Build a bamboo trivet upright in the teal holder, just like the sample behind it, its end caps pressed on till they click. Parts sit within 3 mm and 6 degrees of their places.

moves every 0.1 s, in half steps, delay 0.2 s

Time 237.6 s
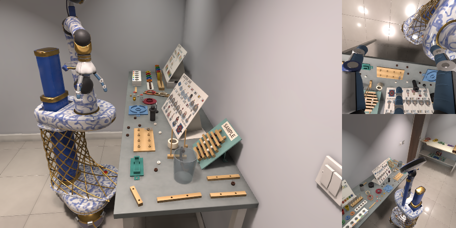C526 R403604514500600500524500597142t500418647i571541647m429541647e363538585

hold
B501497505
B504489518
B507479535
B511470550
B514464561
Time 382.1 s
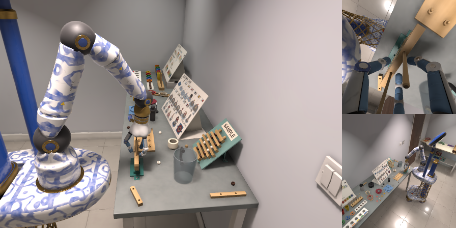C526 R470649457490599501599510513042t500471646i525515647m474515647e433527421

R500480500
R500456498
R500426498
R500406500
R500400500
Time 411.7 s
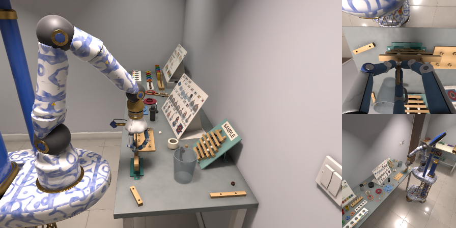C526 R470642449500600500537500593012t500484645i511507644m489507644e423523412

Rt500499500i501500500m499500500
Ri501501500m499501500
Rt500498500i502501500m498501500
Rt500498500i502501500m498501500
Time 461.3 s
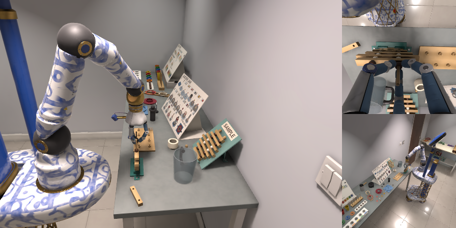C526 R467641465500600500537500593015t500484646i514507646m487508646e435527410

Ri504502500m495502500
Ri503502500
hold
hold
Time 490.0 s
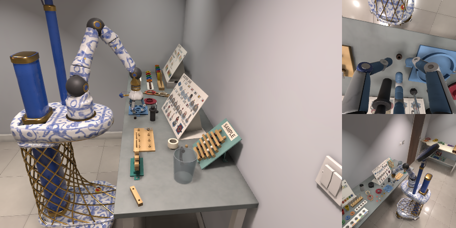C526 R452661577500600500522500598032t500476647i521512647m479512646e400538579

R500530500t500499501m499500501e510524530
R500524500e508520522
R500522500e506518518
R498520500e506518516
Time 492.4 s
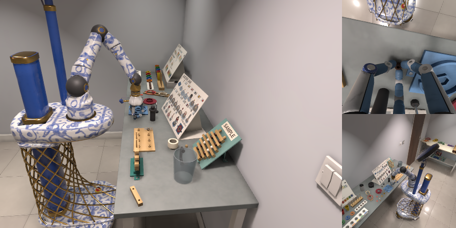C526 R452669578500600500521500598012t500485646i511507645m488507645e401545587

R512416432
R518424402
R520436384498502500500
R520444376498504500500
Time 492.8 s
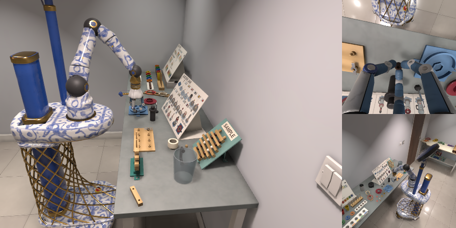C526 R454651565500600501521499598012t500485646i511507645m488507645e395534574

R522450374
R522452372498504502500
R522454372498504502500
R521456370498506500500
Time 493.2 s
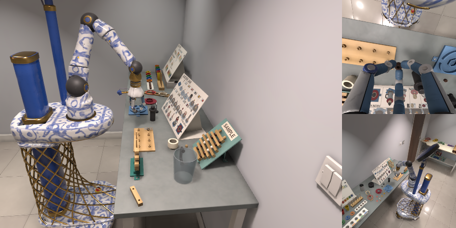C526 R458641542500600501523499597012t500485646i511507645m488507645e397529564

R521456370498506500500
R519458370498506500500
R519460368498506500500
R519464368498506500500
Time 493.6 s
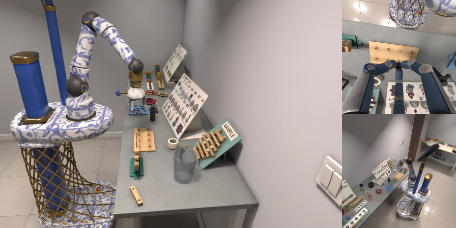C526 R462632515500600501527499596012t500485646i511507645m488507645e403526553

R519466368498508500500
R518472372498508500500
R514480396500506500500e574534474
R508490424500506502500e600562512
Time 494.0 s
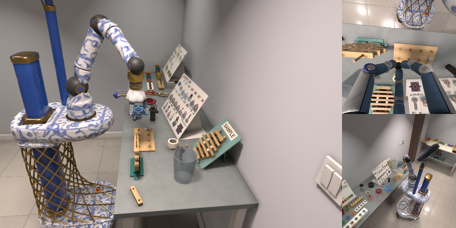C526 R465624488500600501531499595012t500485646i511507645m488507645e415529545

R508494446498504500500e630606547
R510494470e610604548
R508496490e552558526
Re514516508
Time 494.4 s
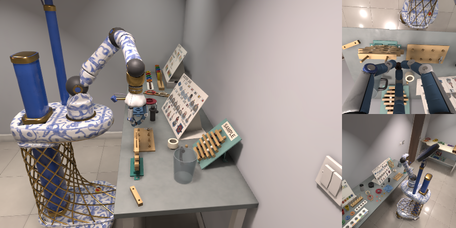C526 R467622472499600501535500594012t500485646i511507645m488507645e436543545

hold
hold
Rt500509496m508495496
hold
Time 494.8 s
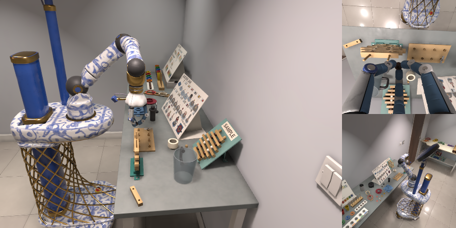C526 R468622472500600500534500594012t500485646i511507645m488507645e443550548

R500498500
R500486500
R500472500
R500456500
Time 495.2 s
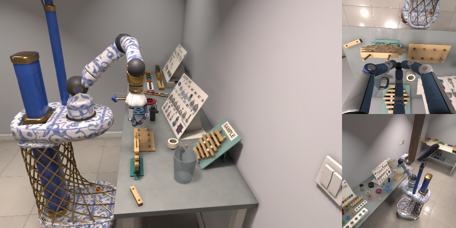C526 R468621472500600500534500594012t500485646i511507645m488507646e443550548

R500448500e488488500
R500456500e490492500
R500468500e494494498
hold
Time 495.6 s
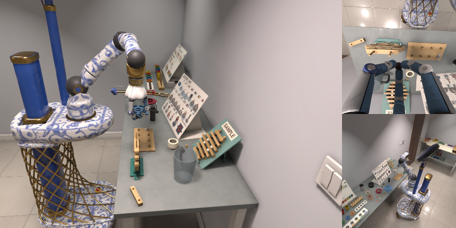C526 R468611472500600500534500594012t500485646i511507645m488507646e440547548

hold
R500500500
hold
hold
R500490504i493494496m509495495
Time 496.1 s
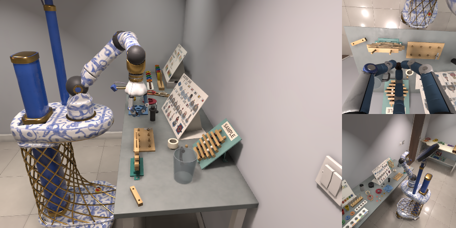C526 R468609472500600500534500594012t500485646i511507645m488507646e440547548

R500472512500498498500e476480506
R498448522498496496500e454462510
R494424530498494496500e432448510
R488406532496494494500e412438502
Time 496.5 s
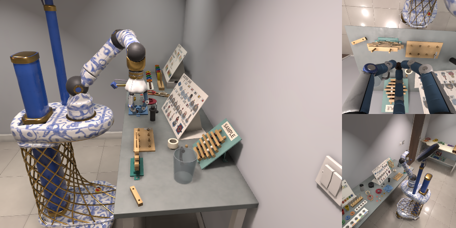C526 R468605473501600500534500594012t500485646i511507645m488507645e438545548

R480402526496496494500e396434490
R472406514498498494500e388436472
R468418500498498494500e388444454
R468438488498500492500e390456440
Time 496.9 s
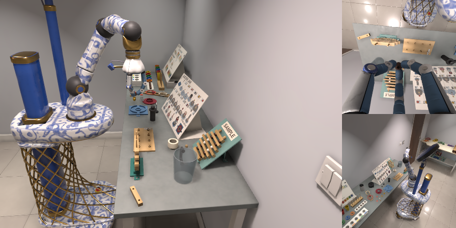C526 R464584479506600497530501595012t500485646i511507645m488507645e414529548

R472458478498502494500e404468432
R482476474498502496500e428480436
R490488474498502496500e452490450
R492498478498502496500e472498468
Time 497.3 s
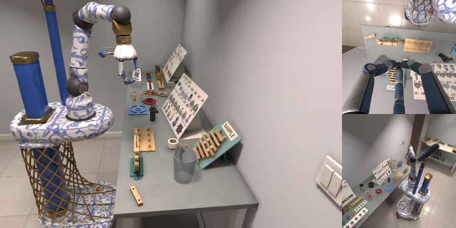C526 R459574476510599495531501595012t500485646i511507645m488507645e398523539

R494502482e484500478
R498502488e492498488
R500500494498500500500e498498496
hold
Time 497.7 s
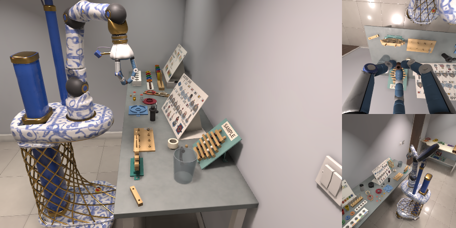C526 R457574471512599494532501595012t500485646i511507645m488507645e390522530

hold
hold
R508516488502502502500
R518534474502502504500
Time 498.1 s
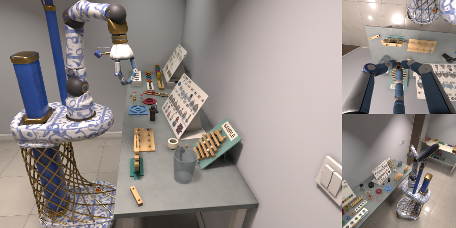C526 R457574471512599494532502595012t500485646i511507645m488507645e390521530

R528556450504504506500
R540572440504504506500
R548584436504504508500
R546590436504506508500
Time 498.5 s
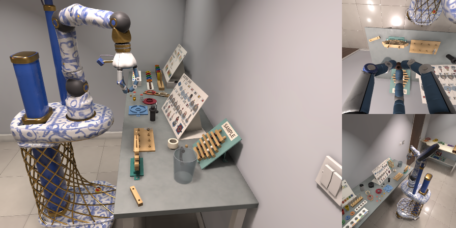C526 R462585463508600497534501594012t500485646i511507645m488507645e386526505

R538592442504506508500i491495496
R530592452502504506500
R520590468500502504500
R512586482
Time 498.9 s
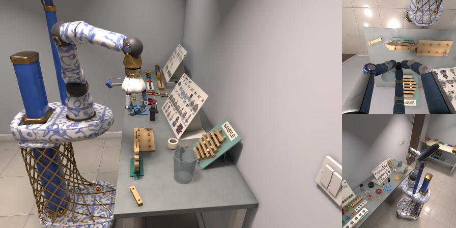C526 R471605451501600500537499593012t500485646i511507646m488508645e396537485

R504574492
R500556496
R498528500
R498508500
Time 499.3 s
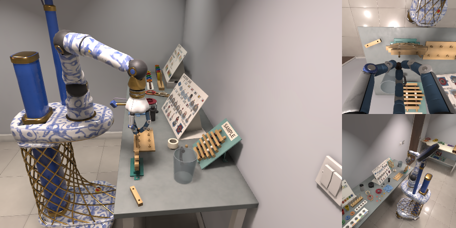C526 R472620449500600500538500593012t500485646i511507646m488508645e398541481

hold
hold
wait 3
R494516502e494506492
R490528502
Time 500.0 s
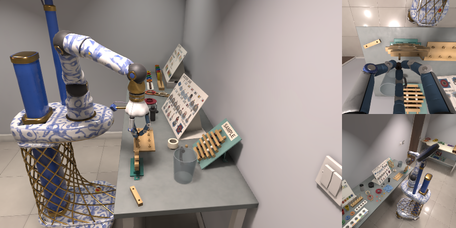C526 R472622449500600500538500593012t500485646i511507646m488508645e398541480

R494526502
R502518502
R502512500
R500506500
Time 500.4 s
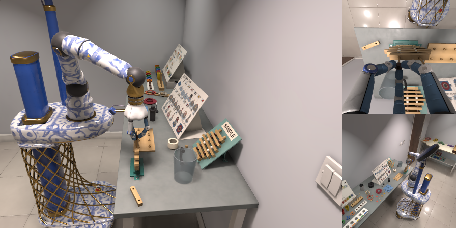C526 R471626449500600500538500593012t500485646i511507646m488508645e397542479

R500502500i491494495m508496496
hold
hold
hold
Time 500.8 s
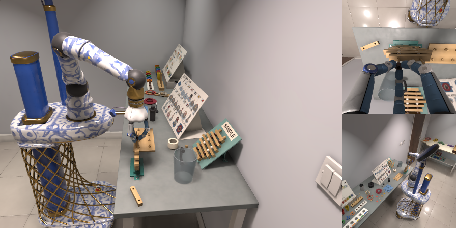C526 R471628449500600500538500593012t500485646i511507646m488508645e398542478

R500514500
R500530500
R500538500
R500534500t500506497i493495496m506496497
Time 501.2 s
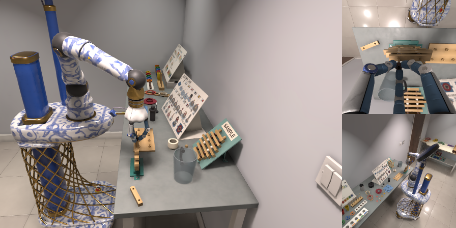C526 R471630449500600500538500593012t500485646i511507646m488508645e398543478

R498520500t500502499i498498499m502499499
Rt500499500i501500500m499500500
R500500500t500499500i501501500m499501500
Rt500498500i502501500m499501500
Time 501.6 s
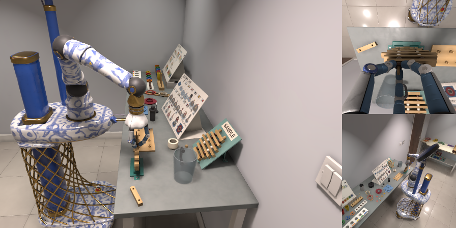C526 R471636449500600500538500593013t500485646i511507646m488508646e399545476

R500500500t500498500i502501500m498501500
Rt500495500i505503500m496502500
Ri505502500
Rm496501500
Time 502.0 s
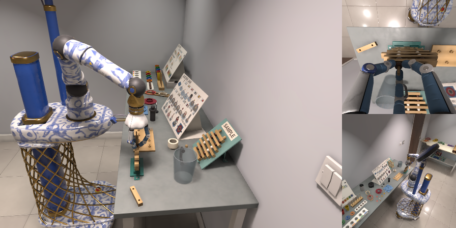C526 R471636449500600500538500593017t500483646i513509646m486509646e399545476

Ri503501500
hold
Rm499500501
hold
